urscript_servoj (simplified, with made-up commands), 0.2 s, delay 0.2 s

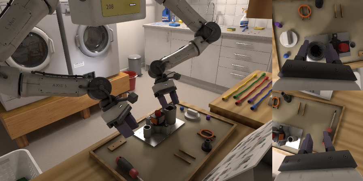R joints 11 57 -62 123 5 -49 -128, 348 -223 163, 55 25 -80, 42 -91 1, 34. L joints 47 28 -120 116 -10 -80 -75, 297 71 119, 62 -16 -77, -26 -97 -1, 51. Torso joints 747. Base. Camera 761 -579 570, -65 62 -43, 70 71 -4
right: servoj([0.1898, 0.9961, -1.0889, 2.1532, 0.0868, -0.8625, -2.2316])
right: rq_move(164)
left: servoj([0.8212, 0.4851, -2.1014, 2.0293, -0.1818, -1.3952, -1.3009])
left: rq_move(116)
set_torso([0.747])
set_base([0.000, 0.000, 0.0000])

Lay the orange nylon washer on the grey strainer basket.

right: servoj([0.1911, 0.9953, -1.0888, 2.1524, 0.0878, -0.8626, -2.2323])
left: servoj([0.8610, 0.4966, -2.0834, 2.0466, -0.0969, -1.3707, -1.3348])
left: rq_move(54)
set_base([0.000, 0.000, 0.0003])
